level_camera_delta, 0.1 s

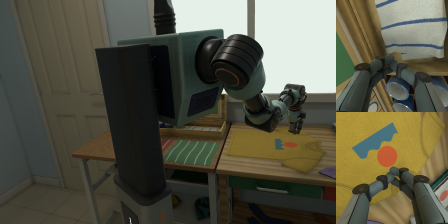R 570 505 1078, 22 93 30, 72 -37 59, 0, tips 0 -4 144, 12 4 146, -12 4 146. L 46 520 1451, 18 93 32, -63 36 -68, 0, tips 0 4 144, 12 -4 146, -12 -4 146. Base. Camera 599, -3 30 95, 99 10 0

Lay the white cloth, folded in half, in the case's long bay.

R500500500500500500500t500502499i500497499m500498499 L501500500500505501500t500502500i500498500m500499500 B500500500
